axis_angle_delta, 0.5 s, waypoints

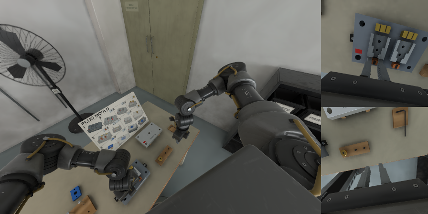R 380 -300 148, 0 0 -100, 42 -91 0, 25. L 293 53 57, 0 0 -100, 40 -91 0, 17. Base. Camera 124 -37 770, 65 -33 -69, -45 -89 0

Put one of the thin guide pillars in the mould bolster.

right position: 0.0 0.0 0.0
left position: 0.0 0.1 1.4; gripper: 3.2
base: 0.0 0.0 0.0
